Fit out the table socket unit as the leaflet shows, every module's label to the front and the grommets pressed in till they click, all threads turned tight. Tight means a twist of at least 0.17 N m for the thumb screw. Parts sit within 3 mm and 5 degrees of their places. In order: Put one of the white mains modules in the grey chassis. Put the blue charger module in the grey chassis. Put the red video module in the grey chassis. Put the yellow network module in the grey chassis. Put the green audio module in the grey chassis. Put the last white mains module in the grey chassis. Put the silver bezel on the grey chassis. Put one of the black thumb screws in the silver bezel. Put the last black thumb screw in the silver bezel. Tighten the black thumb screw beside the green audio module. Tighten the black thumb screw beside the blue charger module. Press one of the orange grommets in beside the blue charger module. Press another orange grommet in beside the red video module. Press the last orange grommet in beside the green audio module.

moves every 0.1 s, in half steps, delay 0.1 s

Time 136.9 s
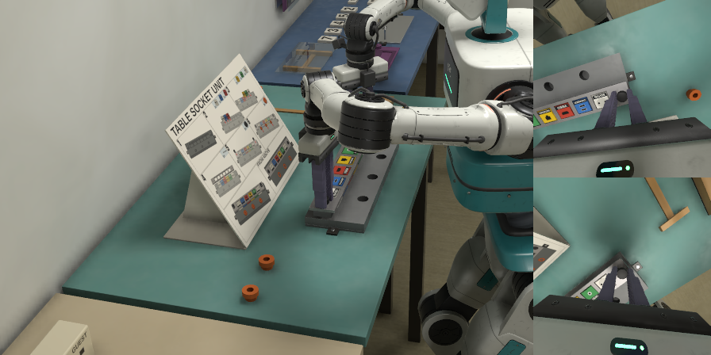C530 R541730706500600500594500533023e584662768 L514730621501600500446500416023e530648550

R500500500500612500500e500494500 L498500506502612501500
R500500500500614500500 L498500506502612501500
R500500500500614500500 L498500506502612501500
R500500500500612500500 L500500506503612499500
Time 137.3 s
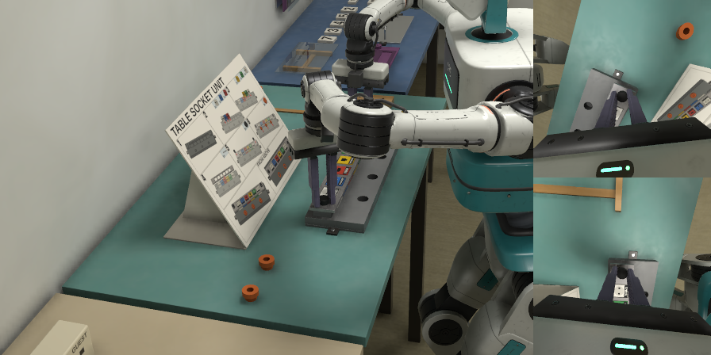C530 R541730706500600500587500450023e584661768 L514730621500600499401500484023e530650549

R500500500500612500500 L500500506503614499500
R500500500500612500500e502494501 L500500506503614499500e499504504
R500500500500612500500 L502500505501612498500
R500500500500612500500 L502500505501612498500
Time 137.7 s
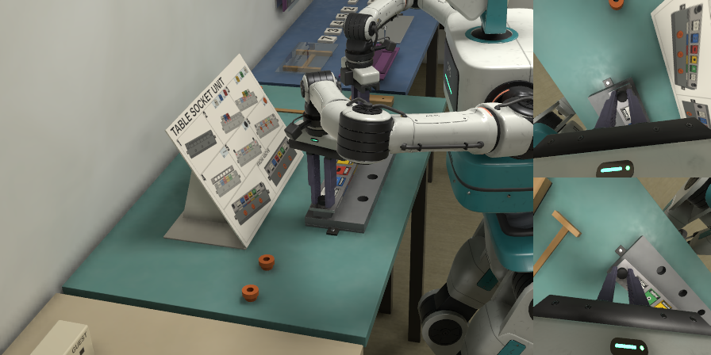C530 R541730706500600500521500402023e584661768 L514730621500600499423500564023e529653549

R500500500500612500500 L502500505501612498500
R500502500500612500500 L502502505501612498500
R500502500500612500500e502492501 L503502503501612498500
R500502500500612500500 L503502503501614498500
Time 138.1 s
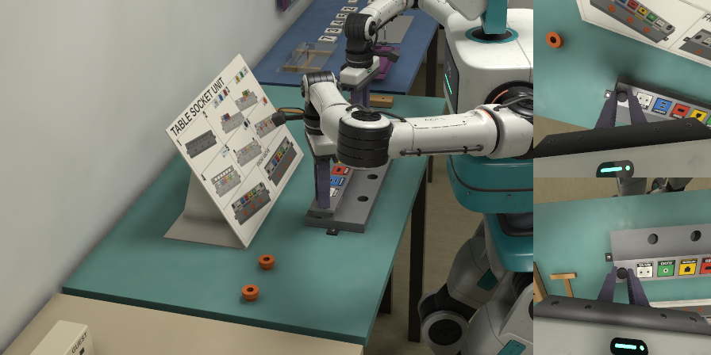C530 R541730706500600500440500420023e584661768 L514730622500600500496500600023e529655549

R500502500500612500500 L503502503498614499500
R500502500500612500500 L504502501498612499500e499502504
R500502500500610500500 L504502501498608499500
R500502500500592500500 L502502501498592499500
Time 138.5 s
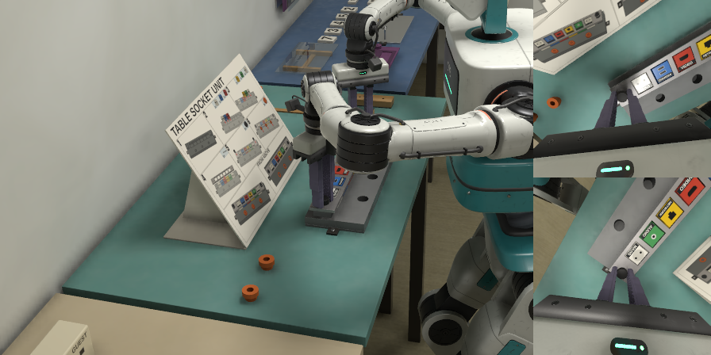C530 R541730706500600500400500491023e585661768 L514730622499600500572500569023e529657548

R500502500500568500511 L502502501498568499511
R500502500500538500500 L502502501500538500500
hold
hold
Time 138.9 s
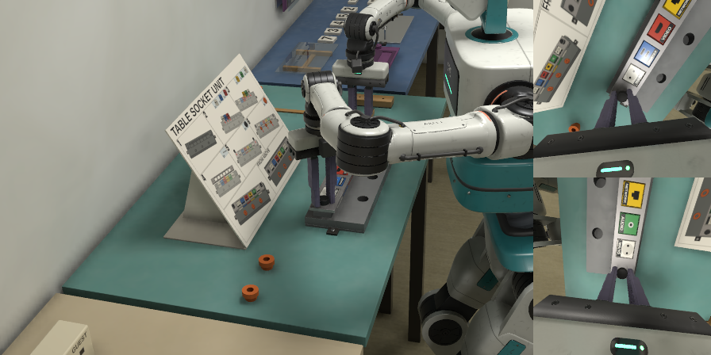C530 R541730706500600500406500533029e585661768 L514730622499600500594500533023e529658548

R500500500
hold
hold
hold
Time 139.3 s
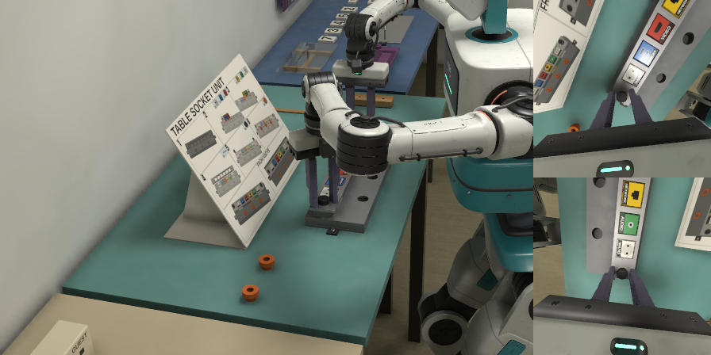C530 R541730706500600500406500533034e585661768 L514730622500600500594500533034e529658548

R500500500500474500500 L500498500500474500500
R500500500500444500500 L500498500500444500500
R500500500500418500500e498494499 L500500500500418500500e501490503
R500500500500398500500 L500500500500398500500
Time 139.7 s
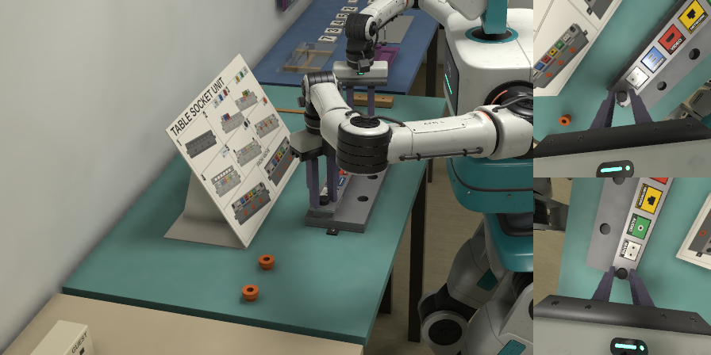C530 R541730706500600500400500505034e584661768 L514730622500600500581500558034e529658548

R500500500500390500500 L500500500500388500500
R500500500500388500500 L500500500500386500500
R500500500500386500500 L500500500501388498500e500488504
R500500500499386502500 L500500500501388498500
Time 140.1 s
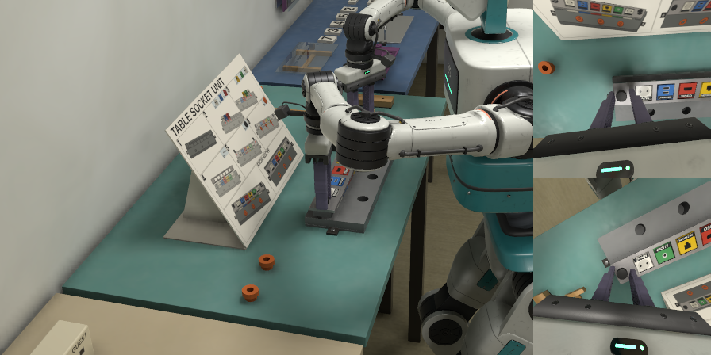C530 R541730706501600500429500430034e584661768 L514730622500600500512500599034e529656549

R500500500499388502500 L500500500500386500500
R500500500500388500500e500496500 L500500500500386500500
R500500500500388500500 L500500500500388500500
R500500500500388500500 L500500500500388500500
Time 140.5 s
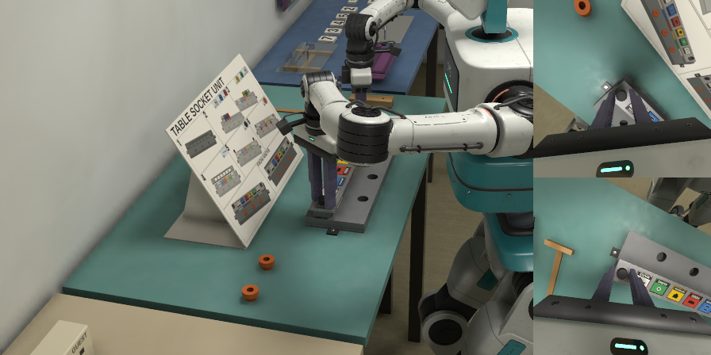C530 R541730706500600500506500400034e584661768 L514730622501600500433500574034e529654549

R500500500500388500500 L500500500500388500500
R500500500500386500500 L500500500500388500500e503488499
R500500500500386500500e502494501 L500500500500386500500
R500500500500388500500 L500500500500386500500
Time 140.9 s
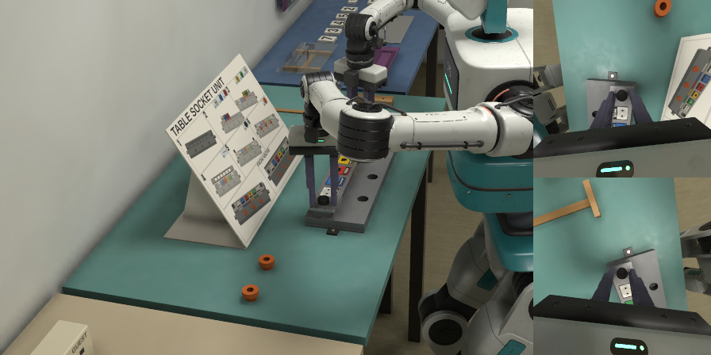C530 R541730706500600500579500439034e584662768 L514730622501600500400501498034e529652549

R500500500500388500500 L500500500500388500500e503482503
R500500500500388500500 L500500500500388500500
R500500500500388500500 L499500502500388500500
R500500500500388500500 L500500500500386500500
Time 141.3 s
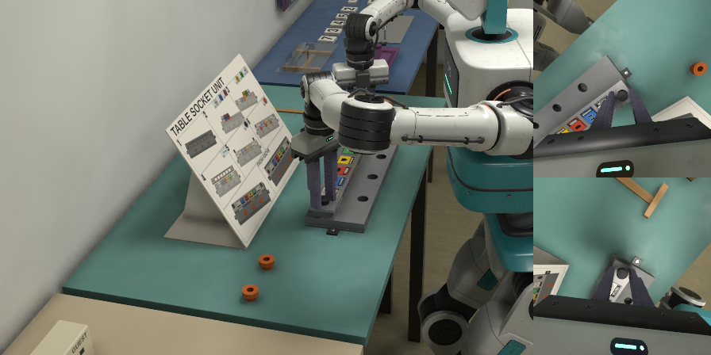C530 R541730706500600500598500519034e584661768 L514730622500600500435501424034e530649550

R500500500500386500500 L500500500500386500500
R500500500500386500500e500498500 L500500500500388500500
R500500500500388500500 L500500500500388500500
R500500500500388500500 L500500500500386500500
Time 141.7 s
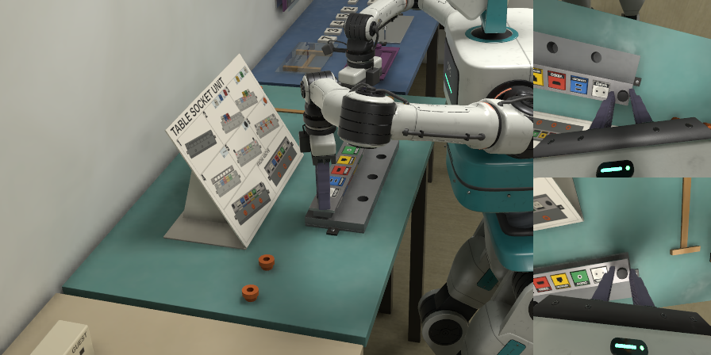C530 R541730706500600500541500591034e584662768 L514730622500600501526501403034e530645550

R500502500500388500500 L500500500500386500500
R500500500500392500500e500496500 L500500500498392499500e505478510
R499500502502408501500 L500500500498410499500
R500498500500432500466 L500498500500432500466
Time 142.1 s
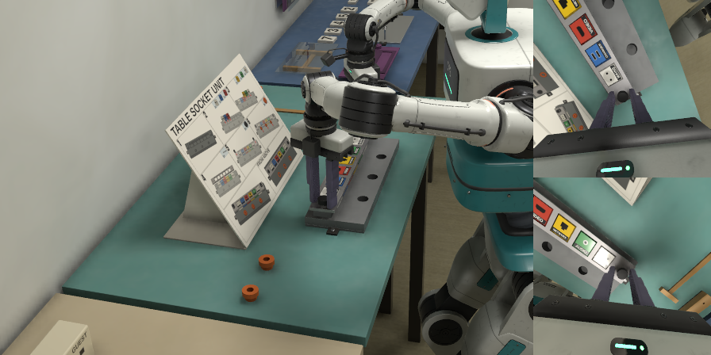C530 R541730706500600500472500596034e584662768 L514730622500600500583500444034e531643551

R501500498500462500500 L500500500500462500500
R500500500
L500500500500498500500
hold
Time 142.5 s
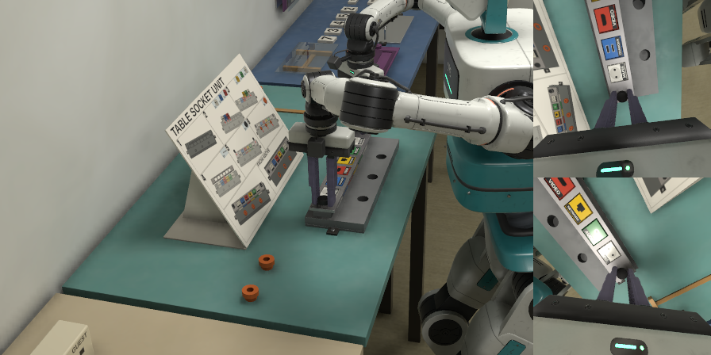C530 R541730706500600500449500586023e584662768 L514730622500600500594500465023e531641552

hold
hold
hold
R500500500500526500500 L498500499500526500500
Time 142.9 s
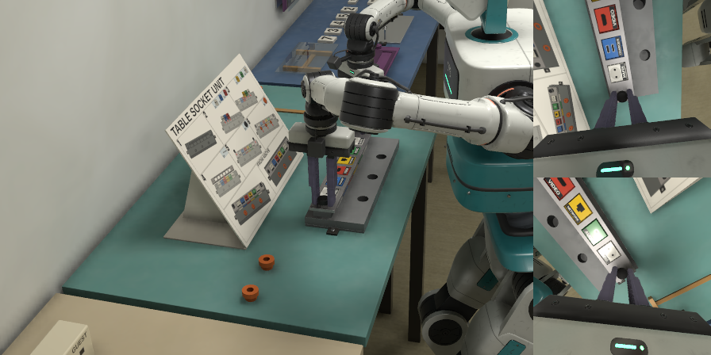C530 R541730706500600500450500586023e584662768 L514730622500600500594500465023e531641552

R500500500500556500500 L498500499500556500500
R500500500500584500500 L498500499500584500500
R500500500500602500500 L498500499500604500500
R500500500500610500500e500496500 L497500501500614500500
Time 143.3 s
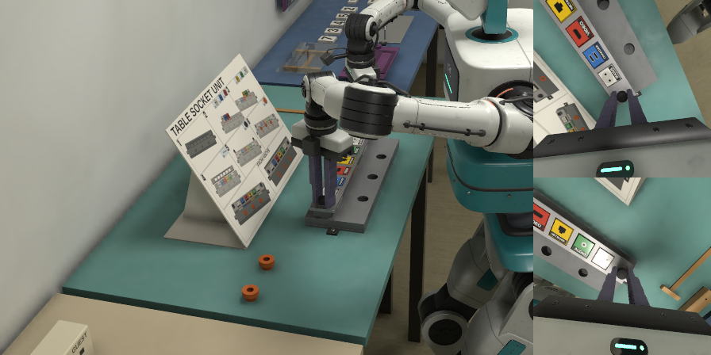C530 R541730706500600500495500600023e584662768 L514730622500600500567500426023e531643551

R500500500500614500500 L497500501500616500500
R500500500500614500500 L497500501500614500500
R500500500500614500500e502496501 L497500503500614500500e497514497
R500500500500614500500 L497500503500616500500
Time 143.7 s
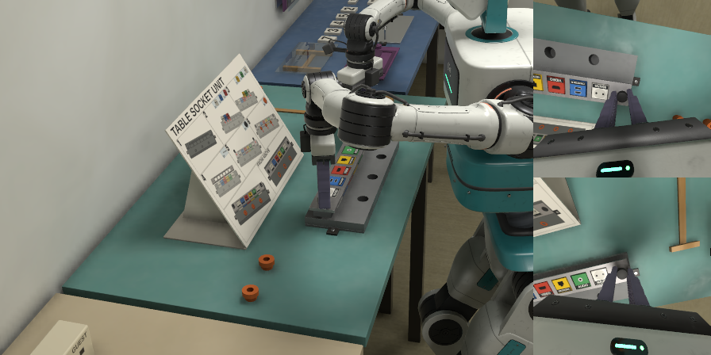C530 R541730706500600500572500569023e584662768 L514730622500600500489500401023e530647550

R500500500500614500500 L497500503500616500500
R500500500500614500500 L499500504502614501500e498510499
R500500500500614500500 L498500506502614501500
R500500500500612500500 L498500506502616501500
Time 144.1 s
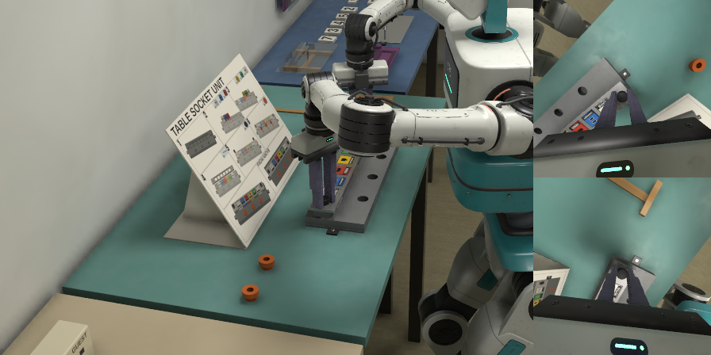C530 R541730706500600500600500490023e584662768 L514730621500600500417500444023e530650549

R500500500500612500500e502494501 L498500506503616499500
R500500500500614500500 L500500506503616499500
R500500500500614500500 L500500506501616498500
R500500500500614500500 L502500507501616498500e497508501
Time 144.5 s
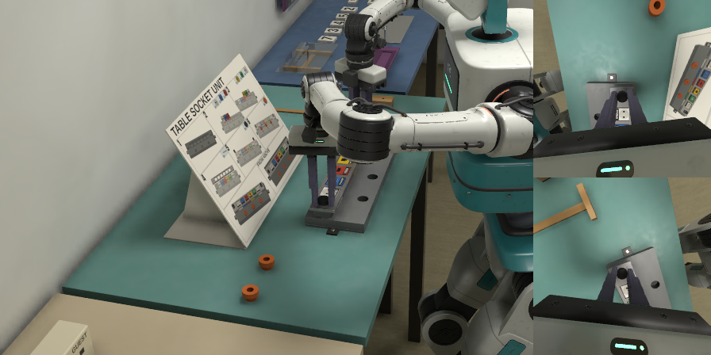C530 R541730706500600500558500419023e584661768 L514730621500600499404500526023e529652549

R500500500500614500500 L502500505501616498500
R500500500500614500500 L502500505501616498500
R500500500500614500500 L502500505501614498500
R500502500500614500500e500494500 L502500505501614498500e499506502
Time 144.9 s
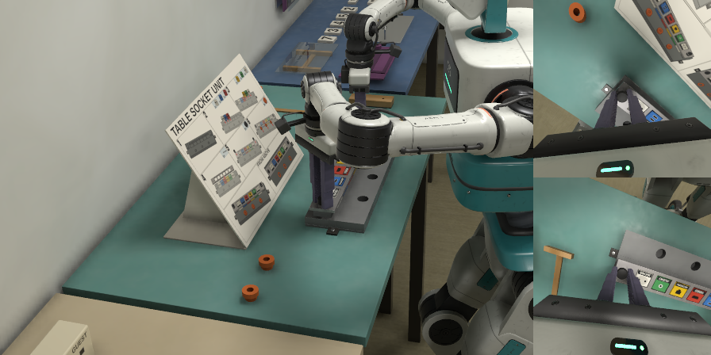C530 R541730706500600500476500403023e584662768 L514730621499600500457500590023e529654549

R500502500500614500500 L503500503501616498500
R500502500500614500500 L503502503499616497500
R500502500500610500500 L503502503498612499500
R500502500500594500500 L504502501500596500500
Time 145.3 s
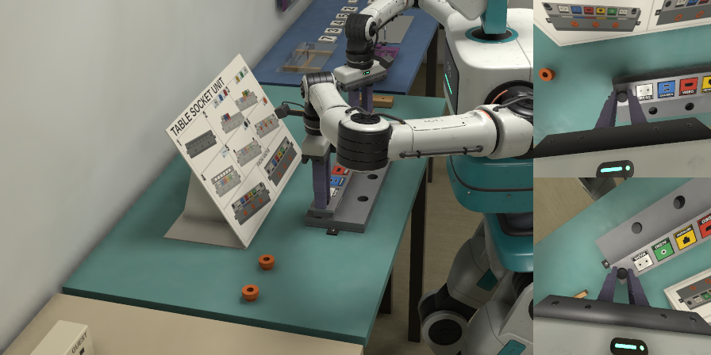C530 R541730706500600500412500453023e584661768 L514730622500600500539500592023e529656549

R500502500500572500500 L504502501500574500500
R500502500500540500500 L502502501498542499500e499496502
R500502500500516500500
L502500501500506500500
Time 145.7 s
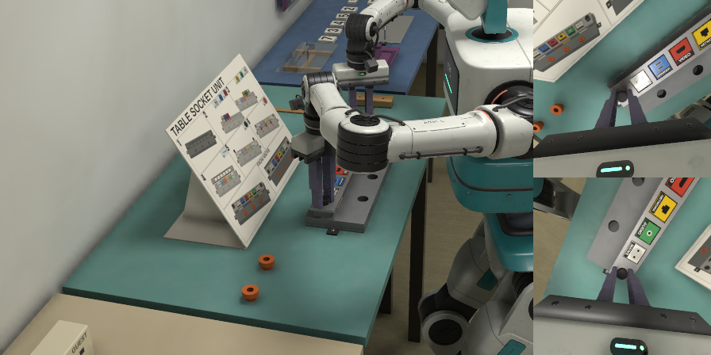C530 R541730706500600500400500493023e584661768 L514730622500600499574501568023e529657549

hold
hold
R500502500500512500500 L502500501500512500500
R500502500500522500500 L502500501500524500500
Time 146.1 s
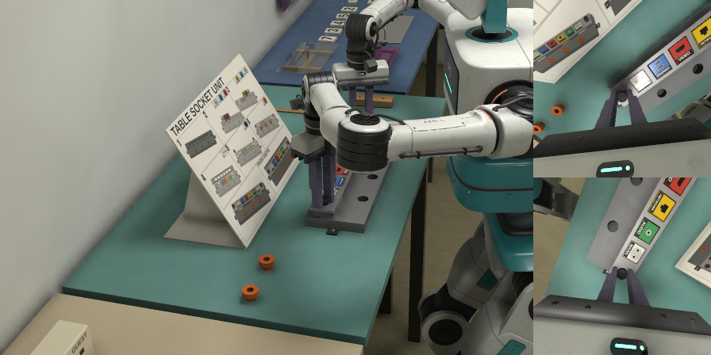C530 R541730706500600500400500497023e584661768 L514730622500600500576501565023e529657549

R499502502500534500500 L501500503500536500500
R499502502500542500500e502496501 L501500503500542500500
R499502502500538500500 L501500503500538500500
R500500500500530500500 L501500503501530498500
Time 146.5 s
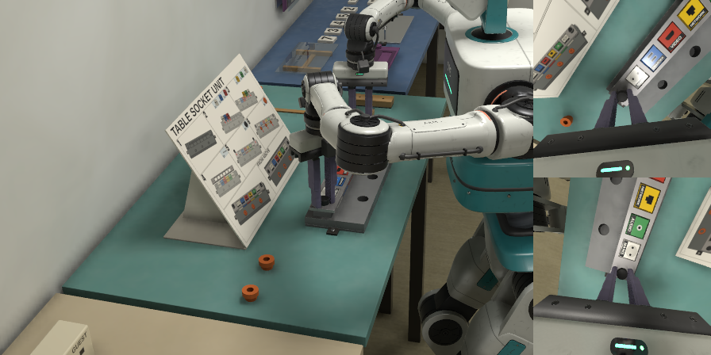C530 R541730706500600500402500519023e584661768 L514730622499600500589501546023e529657549

R500500500500518500500
R500500500500508500500 L502502501500508500500
hold
hold
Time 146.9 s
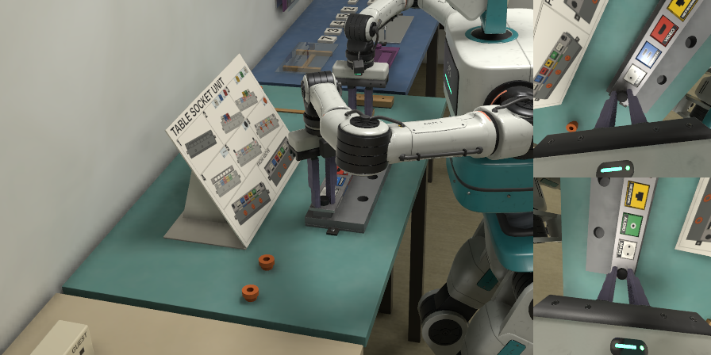C530 R541730706500600500404500528023e584661768 L514730622500600500593500538023e529658549

L500500500500500500500
hold
hold
hold
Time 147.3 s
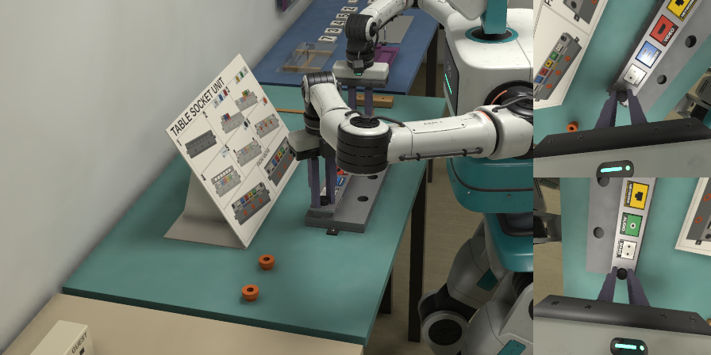C530 R541730706500600500404500529023e584661768 L514730622500600500593500537023e529658549

hold
hold
hold
hold
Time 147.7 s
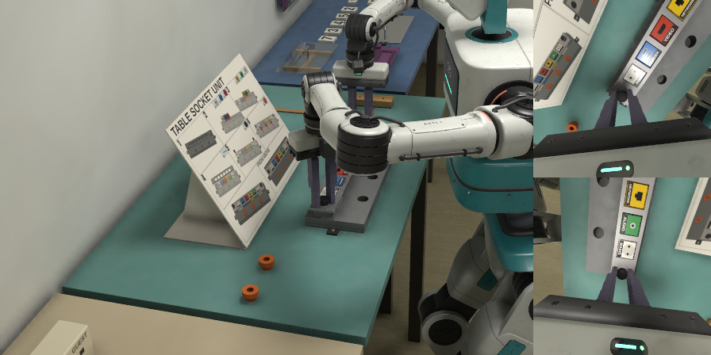C530 R541730706500600500404500529023e584661768 L514730622500600500593500537023e529658548

R501500503500502500514 L500500500500500500514
hold
hold
hold
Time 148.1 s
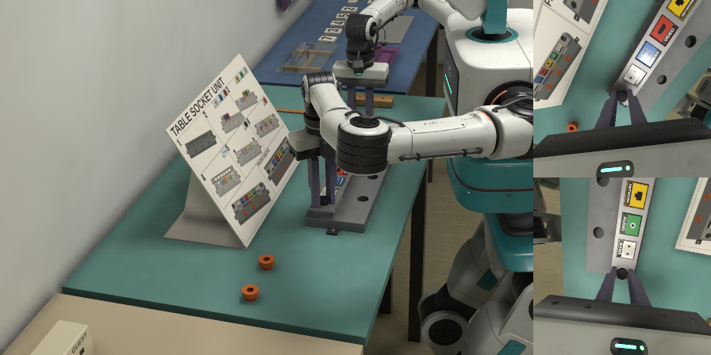C530 R541730706500600500404500529036e584661768 L514730622500600500593500537023e529658549

hold
hold
hold
hold
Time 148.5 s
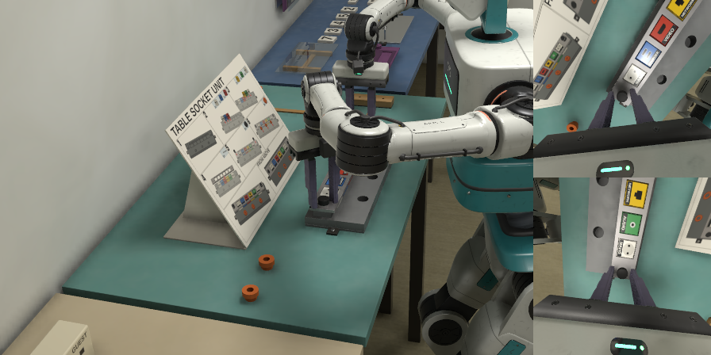C530 R541730707500600500405500530037e584661768 L514730622500600500593500537037e529658548

R501486498 L500486500
R497470503500498500500 L497472497500498500503
R479462526503490499500 L483464472500484500500
R462462556508484497504 L466464444500464500506
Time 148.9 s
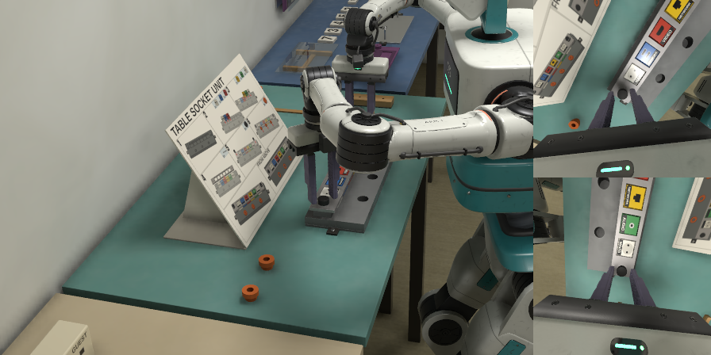C530 R540725709500600501404500527037e585660768 L512725619500600500591501542037e530656546

R444474579511476498500 L450474417500448500500
R432486594513470499506 L441488403500438500509
R427496601515468499500 L437496395500434500500
R426500605515468499500 L437500395500434500503
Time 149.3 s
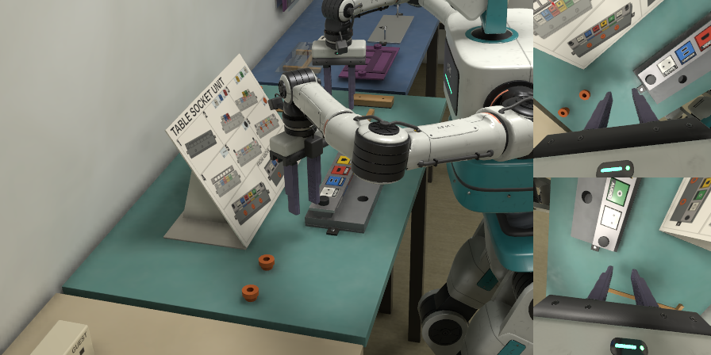C530 R528721725501600508400500509043e585660768 L502721602500600500569500573046e534655537

R426500605516468502500e489494496 L437502395498434499500e528498461
R424500604516468502504 L437502395498434499504
R424500604516468504500 L437500395499434502500
R424500604515468506503 L438506397499434502500
